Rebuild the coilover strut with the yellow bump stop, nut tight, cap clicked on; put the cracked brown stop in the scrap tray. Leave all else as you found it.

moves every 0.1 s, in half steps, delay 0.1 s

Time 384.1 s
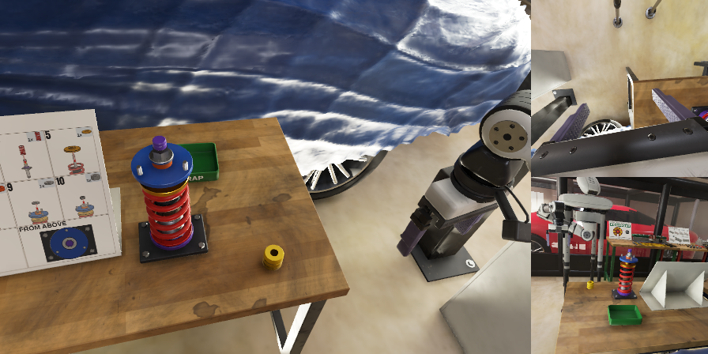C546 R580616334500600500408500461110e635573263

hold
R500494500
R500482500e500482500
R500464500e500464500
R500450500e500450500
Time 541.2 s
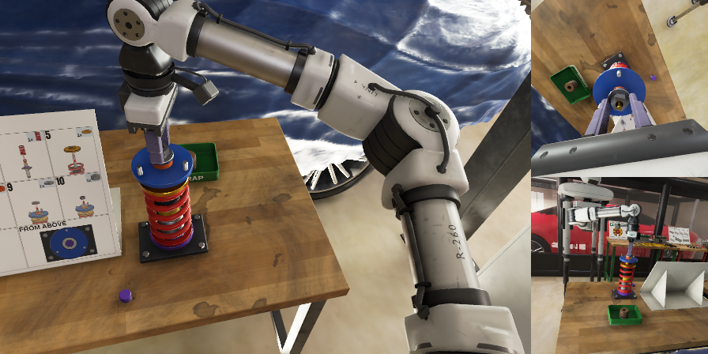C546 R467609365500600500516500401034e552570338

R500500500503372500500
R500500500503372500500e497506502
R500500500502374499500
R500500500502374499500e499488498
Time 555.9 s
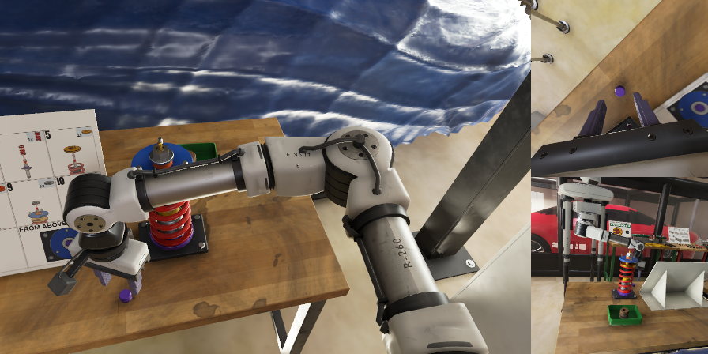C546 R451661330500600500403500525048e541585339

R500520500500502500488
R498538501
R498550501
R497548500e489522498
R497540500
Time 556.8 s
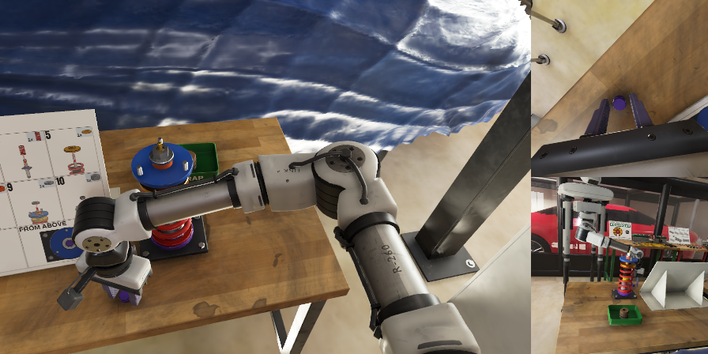C546 R451674330500600500403500526036e539592339

R500500500500500500477
hold
hold
hold
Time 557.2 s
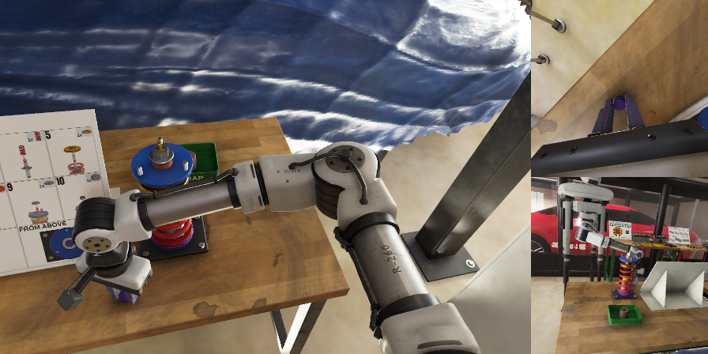C546 R451674330500600500403500526021e539592339

hold
R500500500500502500491
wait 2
R501486502
R501470502500498500500
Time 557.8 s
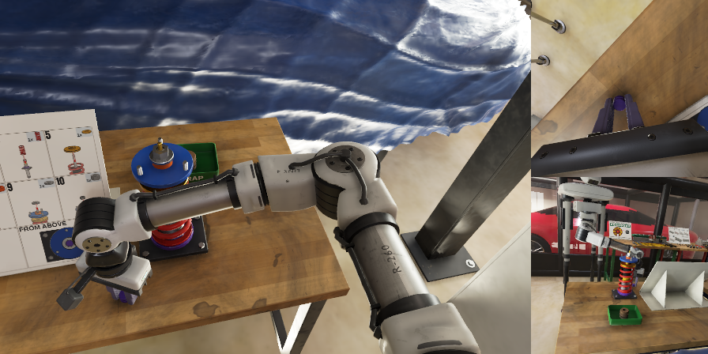C546 R451674330500600500404500527020e539592339

R501446502
R501428502500496500500
R502410503e510446500
R502398506500494500500e509438498
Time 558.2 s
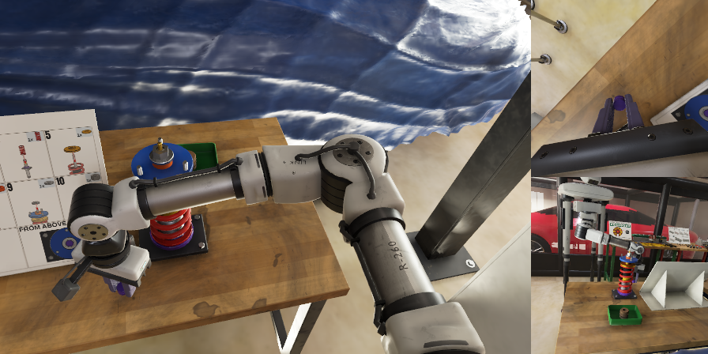C546 R451662331500600500403500525020e541585340

R504390509e510442497
R505390514499494498500e512446496
R509394518499494498500e514450495
R510394523500494500500e512452493
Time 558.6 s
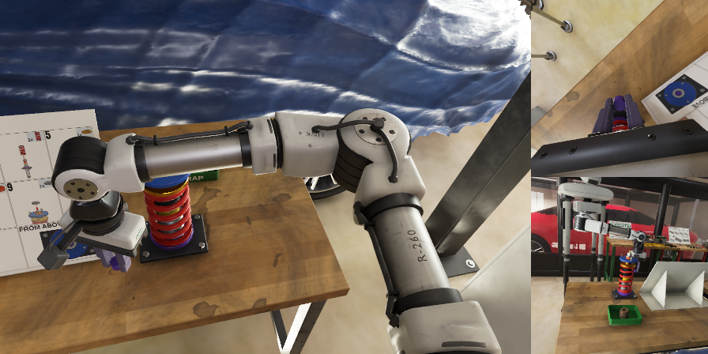C546 R452641333500600500402500522020e543574339

R514396529500494500500e518450491
R518398537500492500500
R521402549500492500500
R526410555500494500500
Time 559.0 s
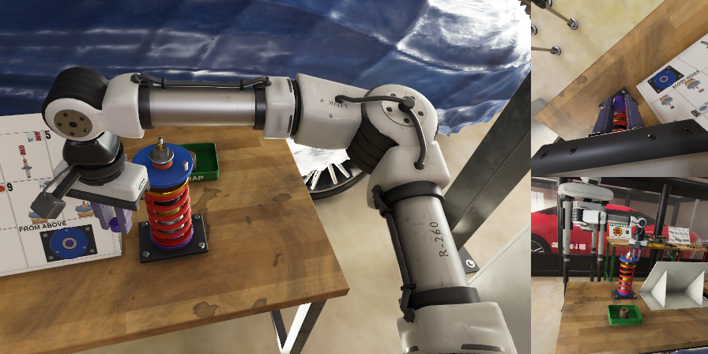C546 R455620339500600500401500517020e547565337

R533422568502494499500e518468491
R536434575502492499500e517472492
R538450581500492500500e516482495
R538468581500494500500
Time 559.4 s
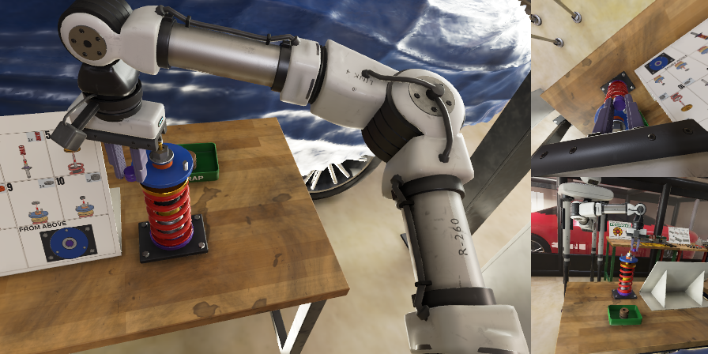C546 R461604352500600500401500512020e551560336

R531484569502496499500
R521494549
R512498526
hold
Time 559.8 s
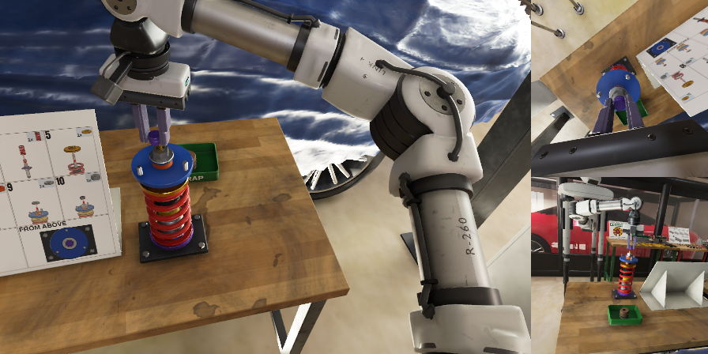C546 R467601365500600500400500509020e552560336

hold
hold
hold
R499504496
R499506496
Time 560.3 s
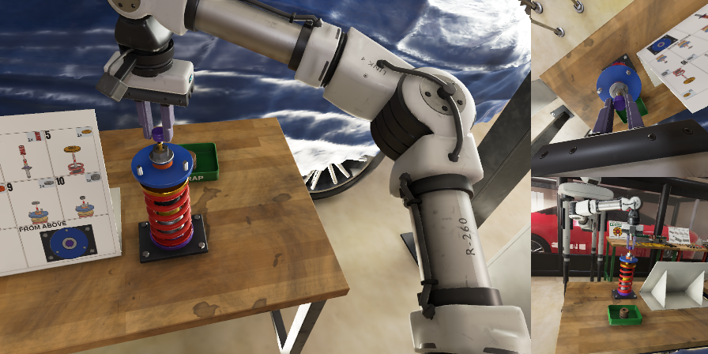C546 R467601365500600500400500510020e552560336

R499508496
R499510498
R500512500
R500512500
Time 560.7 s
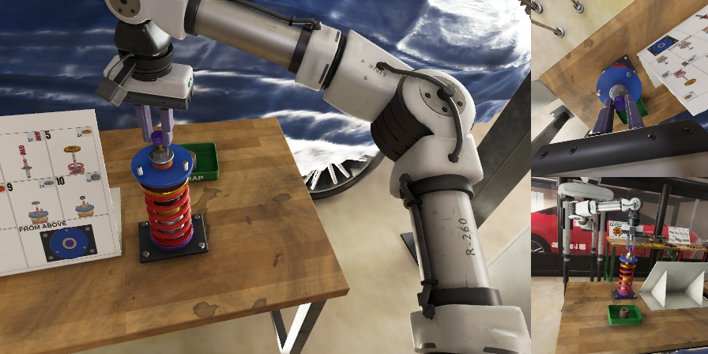C546 R467603365500600500400500509020e552561336

R500510500
R500510500
R500510500
R500510500
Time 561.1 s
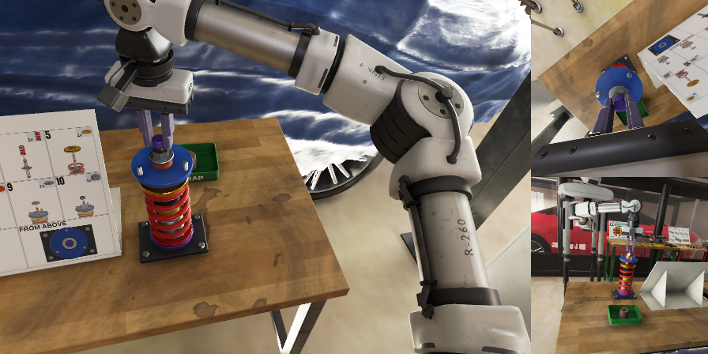C546 R467605365500600500400500509020e552562337

R500512500
R500516500498498501500
hold
hold
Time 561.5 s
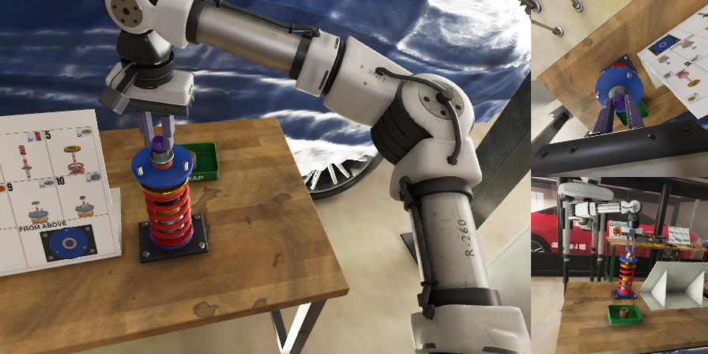C546 R467605365499600500400499509020e553563337

R500510500499500498500
R500504500
R500500500
hold
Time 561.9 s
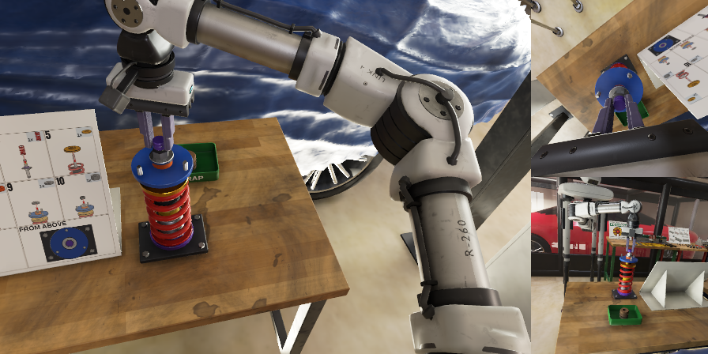C546 R467605365500600500400500509020e553563337

R500498500
hold
hold
R500498500500500500528
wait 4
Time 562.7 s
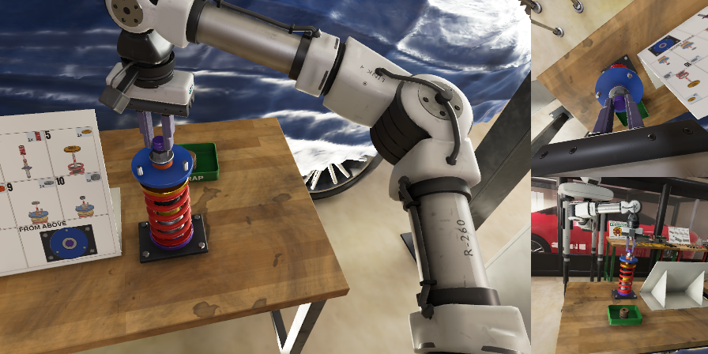C546 R467605365500600500400500509035e553563337

hold
hold
hold
R500490500e498488497
R500474500e495480494
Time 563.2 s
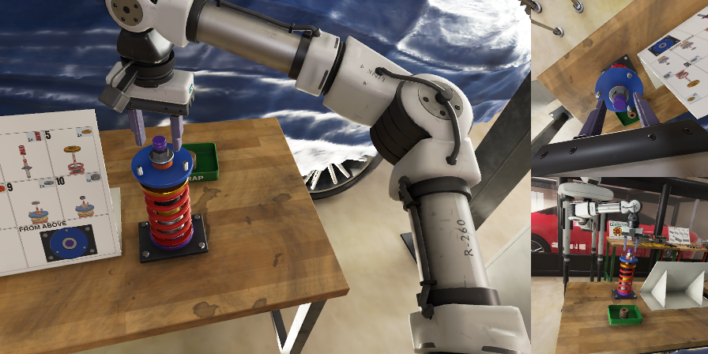C546 R467605365500600500400500509048e553562336

R500452497e491472492
R504434495e493470490
R512430483e506466488
R526442461e529472488
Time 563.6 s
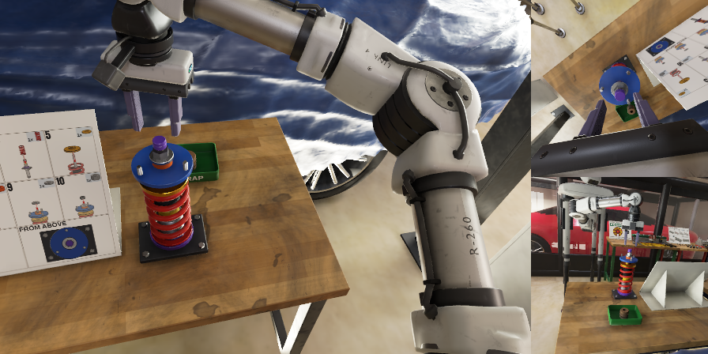C546 R468593363500600500400500509048e552556334

R542462439500500500510e550474487
R553478423e568482487
R558492414499500498520e574488485
R560500410e575492484
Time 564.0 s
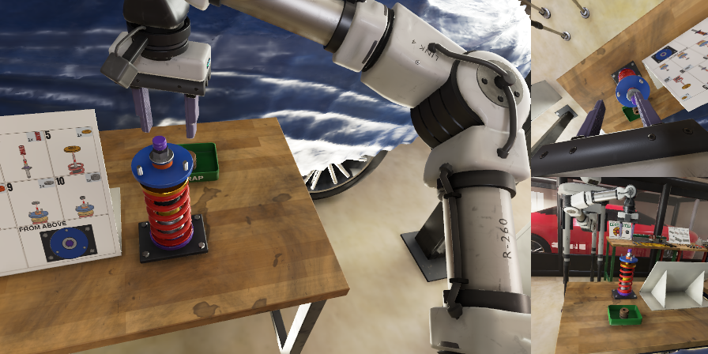C546 R478587349500600500400500509067e564552332

R558502414499500498513e570494483
R556500418e563494481
R547500430e551496482
R533502448
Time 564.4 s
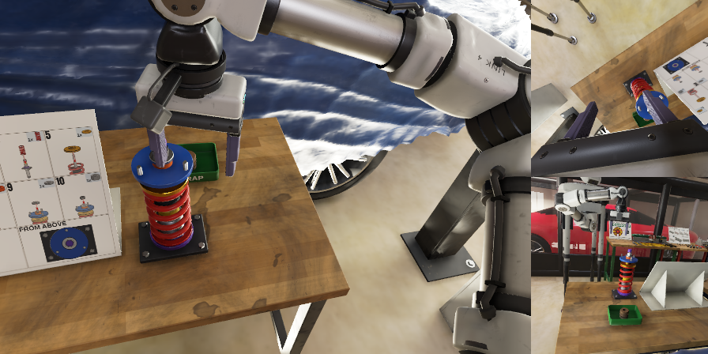C546 R489587334500600501400500509080e577551328

R519502468
R509502486
hold
hold
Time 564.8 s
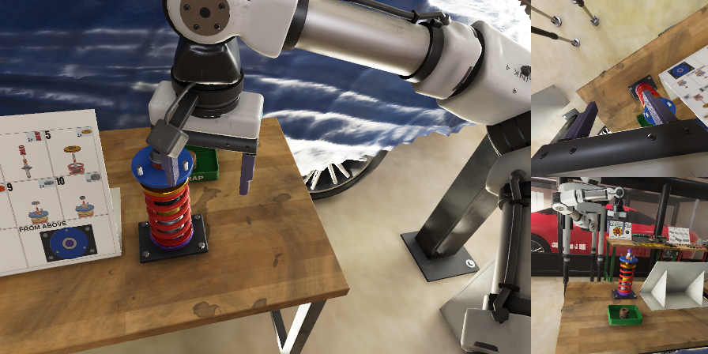C546 R491588330500600500400500509080e580551327

hold
hold
hold
hold
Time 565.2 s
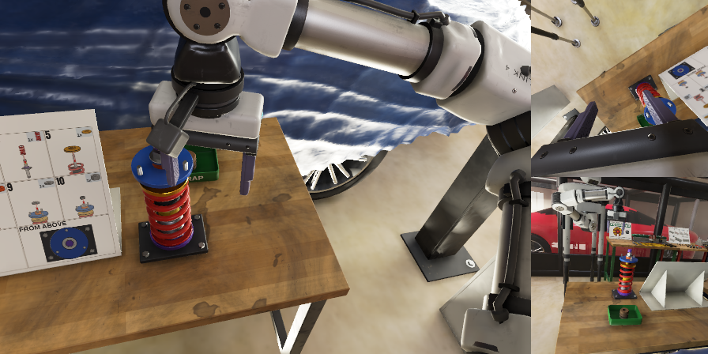C546 R491588330500600500400500509080e580551327

hold
hold
hold
hold
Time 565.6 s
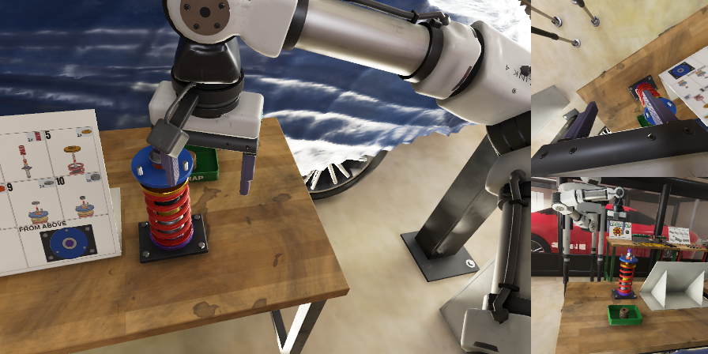C546 R491588330500600500400500509080e580551327

done
